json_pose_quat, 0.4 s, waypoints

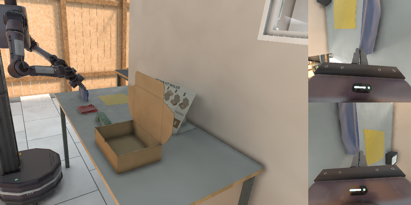R 479 -102 924, 61 28 -74, 77 3 64, 2. L 472 104 924, 63 -22 -75, -77 -3 -64, 2. Base. Camera 146 -1863 1461, 46 82 -34, 88 -47 6
{"right": {"position": [0.479, -0.102, 0.924], "rotation": [0.148, 0.615, 0.702, 0.326], "gripper": 0.002}, "left": {"position": [0.472, 0.104, 0.924], "rotation": [0.161, -0.642, 0.678, -0.318], "gripper": 0.002}, "base": [0.000, 0.000, 0.000]}

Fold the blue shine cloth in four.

{"right": {"position": [0.471, -0.103, 0.919], "rotation": [0.159, 0.610, 0.700, 0.336], "gripper": 0.000}, "left": {"position": [0.463, 0.104, 0.918], "rotation": [0.175, -0.639, 0.674, -0.327], "gripper": 0.000}}
